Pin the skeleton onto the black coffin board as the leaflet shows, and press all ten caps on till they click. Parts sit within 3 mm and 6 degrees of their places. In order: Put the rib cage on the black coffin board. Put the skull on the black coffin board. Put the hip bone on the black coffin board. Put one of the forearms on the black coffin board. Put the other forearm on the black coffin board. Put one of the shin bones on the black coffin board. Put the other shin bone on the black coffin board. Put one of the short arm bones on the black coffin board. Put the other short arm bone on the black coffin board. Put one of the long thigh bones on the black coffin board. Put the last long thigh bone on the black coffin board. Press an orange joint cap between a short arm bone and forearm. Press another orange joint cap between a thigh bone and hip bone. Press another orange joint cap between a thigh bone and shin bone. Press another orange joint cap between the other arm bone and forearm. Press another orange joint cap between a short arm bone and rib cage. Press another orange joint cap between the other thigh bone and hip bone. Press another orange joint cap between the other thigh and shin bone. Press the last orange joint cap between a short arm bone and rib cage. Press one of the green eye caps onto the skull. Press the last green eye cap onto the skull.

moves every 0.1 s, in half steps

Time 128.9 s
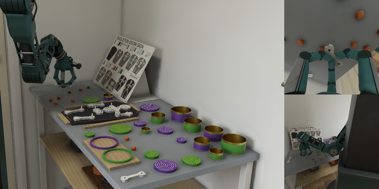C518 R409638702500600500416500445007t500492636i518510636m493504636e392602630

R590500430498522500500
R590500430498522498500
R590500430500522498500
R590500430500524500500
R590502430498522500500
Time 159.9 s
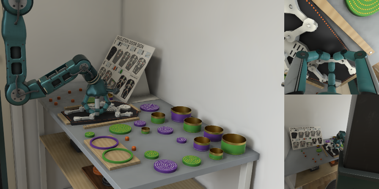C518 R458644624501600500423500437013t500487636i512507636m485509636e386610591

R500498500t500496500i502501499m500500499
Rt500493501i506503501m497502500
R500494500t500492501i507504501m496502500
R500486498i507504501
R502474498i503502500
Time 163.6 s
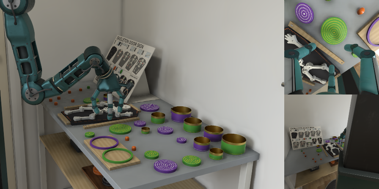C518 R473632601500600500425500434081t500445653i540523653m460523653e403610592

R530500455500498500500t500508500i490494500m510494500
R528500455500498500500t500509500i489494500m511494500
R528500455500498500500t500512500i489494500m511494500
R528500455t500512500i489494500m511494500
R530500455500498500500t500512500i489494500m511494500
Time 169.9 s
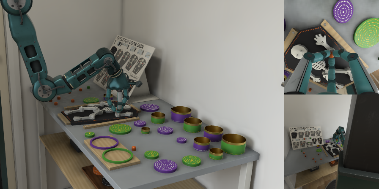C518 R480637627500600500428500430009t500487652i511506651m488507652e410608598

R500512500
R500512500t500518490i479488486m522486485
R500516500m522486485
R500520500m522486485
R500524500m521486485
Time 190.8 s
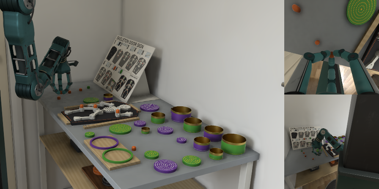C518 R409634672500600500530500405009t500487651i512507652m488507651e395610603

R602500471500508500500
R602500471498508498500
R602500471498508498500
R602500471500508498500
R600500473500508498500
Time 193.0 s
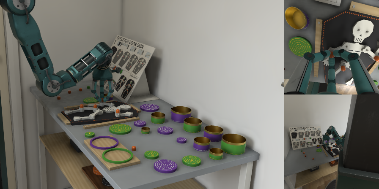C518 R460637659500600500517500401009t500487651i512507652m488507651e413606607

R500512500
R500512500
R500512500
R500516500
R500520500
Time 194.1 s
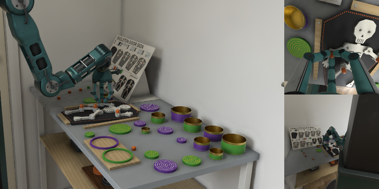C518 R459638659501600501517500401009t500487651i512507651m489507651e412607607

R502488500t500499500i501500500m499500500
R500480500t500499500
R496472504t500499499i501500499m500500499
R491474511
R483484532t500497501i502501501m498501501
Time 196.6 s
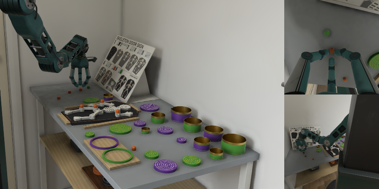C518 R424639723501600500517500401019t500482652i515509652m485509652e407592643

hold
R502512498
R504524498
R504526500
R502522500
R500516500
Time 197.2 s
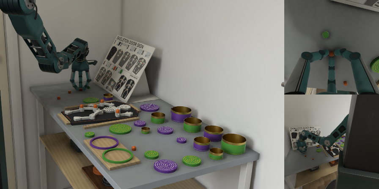C518 R424644723500600500517500401019t500482652i515509652m485509652e407592643

R500510500t500502500i498499500m502499500
Rt500504500i496498500m504498500
R500502500t500504500
Rt500504500i496497500m504498500
Rt500502499i496498498m504498498
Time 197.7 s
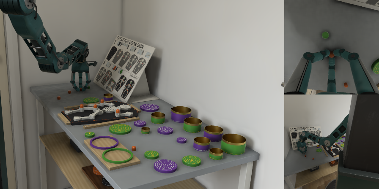C518 R424645723500600500517500401013t500485653i513507653m487508653e407592643

Rt500509495i487492492m513493492
Rt500516491i479488486m521488486
Rt500518490i477487484m523487484
R500498500
R500490498
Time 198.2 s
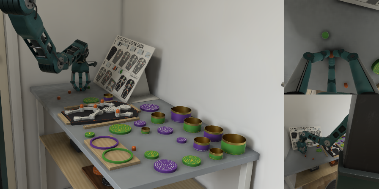C518 R424645723500600500517500401010t500486652i511506652m489507652e407593643

R502474496500502500500
R509452485
R519436470
R535446447500502500500
R550468427
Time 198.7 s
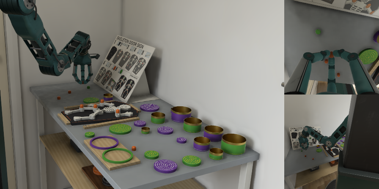C518 R429633714501600501515501401010t500486652i511506652m489507652e408594639

R560488412498504500500
R564496406
R564502404498504500500
R562502404
R564500404498504500500
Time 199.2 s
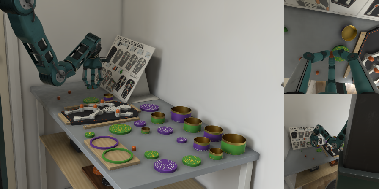C518 R446632690501600501513501401010t500486652i511506652m489507652e412601625

R564500404
R564500404498504500500
R564502406
R564502406498504500500
R560500408
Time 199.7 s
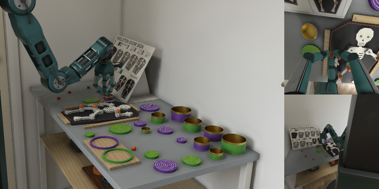C518 R463632665501600500509500400010t500486652i511506652m489507652e416604613

R553502419500502500500
R542506436500502500500
R528508459
R514510479
R505510493t500518490i479487485m521487485
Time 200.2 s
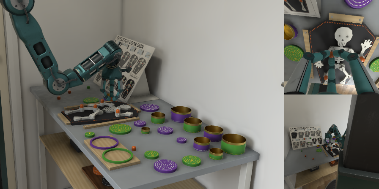C518 R471634653500600501508501400010t500486652i511506652m489507652e419604608

R502508498
R500504500
R500504500i479487485m521486485
Ri479487485m521486485
Ri479487485m521486485
Ri479487485m521486485
Ri479487485m521486485
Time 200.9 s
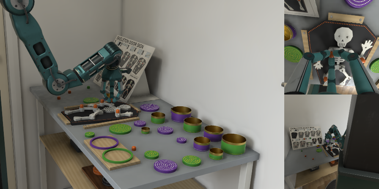C518 R471635653500600500508500400009t500486652i511506652m489507651e419604607

Ri479487485m521486485
R500502500i479487485m521486485
R500504500i479487485m521486485
R500508498i479487485m521486485
R500510498i479487485m521486485
R500512500i479487485m521486485
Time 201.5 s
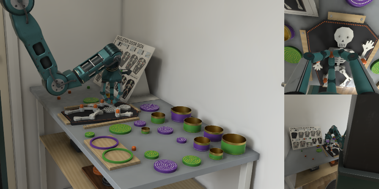C518 R471637653500600500508500400009t500486652i511506652m489507651e418605607

R500512500i479487485m521486485
R500512500i479487486m521486486
R500512500i479487486m521486486
R500514500i480487486m521486485
R500518500i480487486m521486485
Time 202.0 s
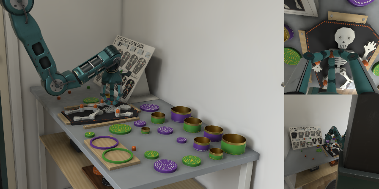C518 R471638653501600501508501400009t500487651i511506651m488507651e418605607

R500522498i480487486m521486485
R500522498i480487486m521486485
Ri479488485
hold
hold
R500508498t500511494i485492491m515491491
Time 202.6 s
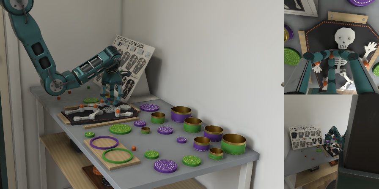C518 R471639653501600501508501400009t500487651i511506651m488507651e418605607

R500498498t500503499i496498499m504498499
R500490500t500499500i501500500m499500500
R500480500t500499500i501501500m499501500
R496472502t500499499
R489470511500498500500
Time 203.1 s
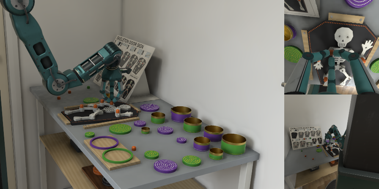C518 R470634654501600500508500400013t500485651i512507651m487507651e419605607

R470484529t500498500i502501500m498501500
R452494549500498500500t500498501i503502501m498501501
R432500566500498500500t500498501m498501501
R419500580500496500500m498501501
R413500584
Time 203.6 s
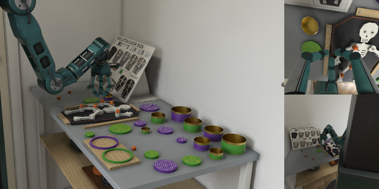C518 R455633669501600500511500401018t500482652i515509652m485509652e414605612

R413500584500496500500
R413500586i501501500
R413500586502496500500
R413500586
R413500586502496502500
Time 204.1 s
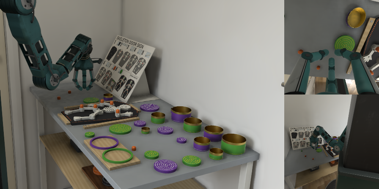C518 R432633691501600500514499401019t500482652i516509652m484509652e407604620

R413500584
R417500582502496500500
R426510573
R441522558
R463526535500498502500
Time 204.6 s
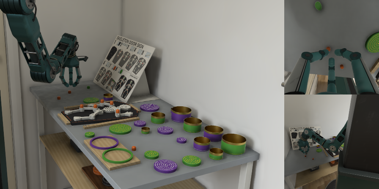C518 R413636710501600500516499401019t500482652i516509652m484509652e401600632

R482522518
R495514507
R498510502502500500500
R500506500
hold
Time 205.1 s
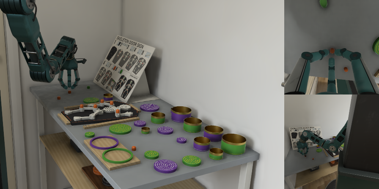C518 R411639711500600500517500401019t500482652i516509652m484509652e400600632

hold
hold
R502512498
R502522496
R502526496
R500522500
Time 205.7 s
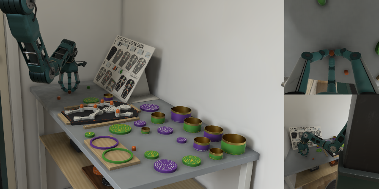C518 R412643711500600500517500401019t500482652i516509652m484509652e400601631

R500516500
R500510500t500502500i499499500m502499500
Rt500504500i497498500m504498500
hold
Rt500504500i497498500m504498500
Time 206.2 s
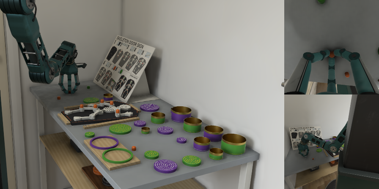C518 R412645711500600500517500401014t500485652i514508652m487508653e400601631

Rt500499500i499499500m499500500
R500502500t500506497i492495496m509495496
Rt500513493i483490489m517490489
Rt500519489i477487484m524486483
R500498500m522487484
R502488500t500517491
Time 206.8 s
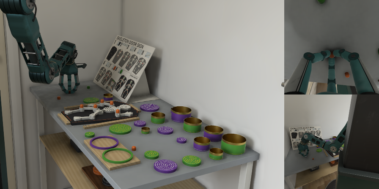C518 R412645711500600500517500401009t500488651i512507651m489507651e400601630

R502474498t500516491
R509452485500502500500
R517438470500506500500
R531448445500510500500
R543468426498512500500
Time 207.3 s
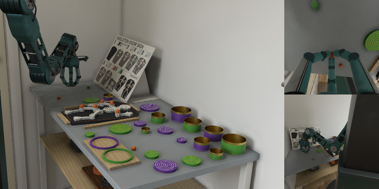C518 R415634705501600501513501401009t500488651i512507651m489507651e401602628

R552486411498514500500
R554496407498514500500
R556502405498514500500
R556502405498514500500
R556502405498516500500
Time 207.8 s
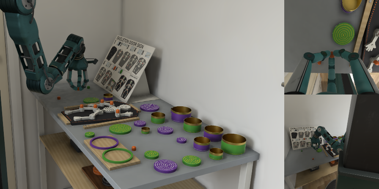C518 R430632681500600500500500400009t500488651i512507651m489507651e402607613

R556500405500516500500
R556500405500514500500
R556502405498514500500
R556502407498516498500
R556500407498516498500
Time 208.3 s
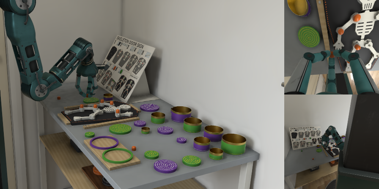C518 R444632656500600501486501401009t500488651i512507651m489507651e400610601

R556500407498514500500
R554500409498514500500
R547504419498512500500
R538506434498510498500
R524508458498506498500
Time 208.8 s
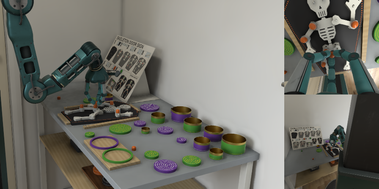C518 R457633634500600501475501403009t500488651i512507651m489507651e400610596

R512510479498504500500
R505510493
R502508500
hold
R500502500
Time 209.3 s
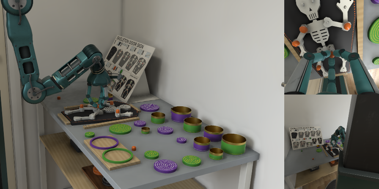C518 R459635632500600500473500404009t500488651i512507651m489507651e400610596

hold
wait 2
R500502500
R500504502
R500508502
R500510500
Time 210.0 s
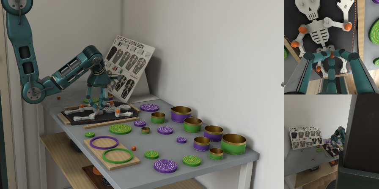C518 R459636632500600500473500404009t500488651i512507651m489507651e400610596

R500510500
R500512500
R498512500
R500512498
R500512498
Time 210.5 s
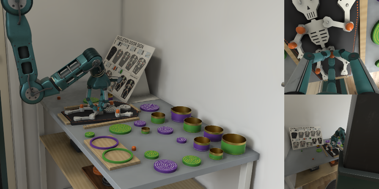C518 R459638632500600500473500404009t500488651i512507651m489507651e399610595

R500516500
R500520500
R500522498
hold
hold
R500510498t500515492i481489489m520488487
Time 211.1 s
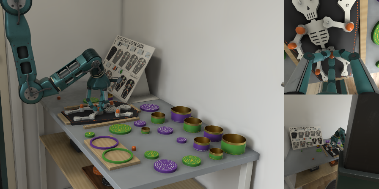C518 R459639632501600500473501404009t500488651i511507650m488507651e398610595

R500498498t500507497i491495496m510494495
R500488498t500499500i499500500m500500501
R500480500i500500499m499501500
R496472502500498500500t500499499i500500499
R489472509500496500500
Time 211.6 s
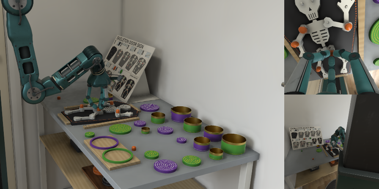C518 R459635632500600500474500404011t500486651i512507650m488507651e400610596

R472482527500492500500t500497501i502501501m498501500
R456494546500488500500t500497501i502501502m498501501
R437500562500484500500t500497501i503502502m497501501
R426500573500480500500t500498501
R421500577502478500500
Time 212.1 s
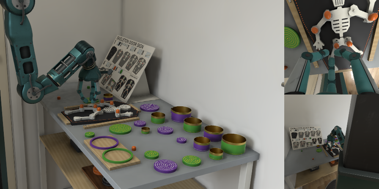C518 R446633644501600499485499401017t500483652i515508652m485509652e397610596

R419500578502478500500
R419500578502478502500
R419500580500478502500
R421500579500478502500
R421500579502478502500
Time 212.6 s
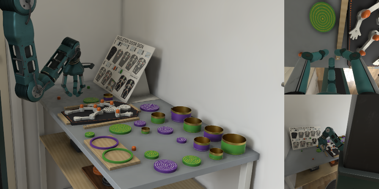C518 R425633665501600499506499400019t500482652i515509652m485509652e396610600

R421500579502478502500
R421502577502478502500
R432512568502482500500
R445522553502486500500
R465524535502490502500
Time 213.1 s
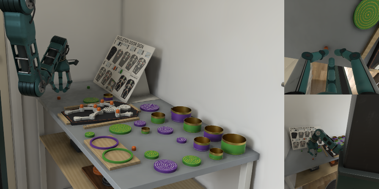C518 R406635683501600500523499403019t500482652i515509652m485509652e395609609

R484522518
R497516506
R500510500
R500504500500500500500
hold
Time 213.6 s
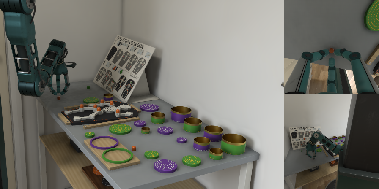C518 R404639685500600500525500403019t500482652i515509652m485509652e394609609

R500502500
hold
hold
hold
R500510500
R500522500
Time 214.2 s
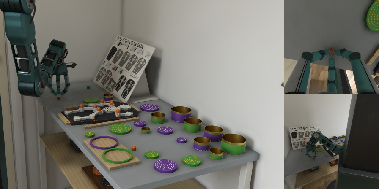C518 R404640685500600500525500403019t500482652i515509652m485509652e394609609

R500526500
R500522500
R500516500
R500510500t500503500i498499500m502499500
Rt500505500i496498500m503498500
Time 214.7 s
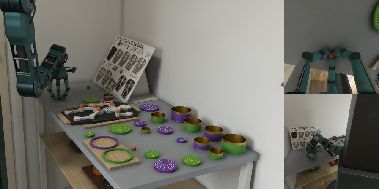C518 R404645685500600500525500403018t500483652i515509652m485509652e394609607

Rt500505500
Rt500505500i496498500m504498500
Rt500503498i496498498m504498498
Rt500510494i487492492m513493492
Rt500517490i479488485m521488486
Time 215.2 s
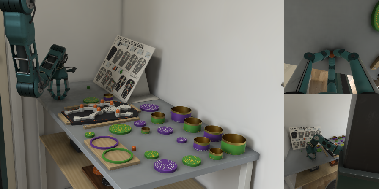C518 R404645685500600500525500403011t500487652i512507652m487507652e394609607

Rt500518489i477487483m523487484
R500498500t500517490i478487484
R500490500
R502474498i478488485
R511452487500504500500
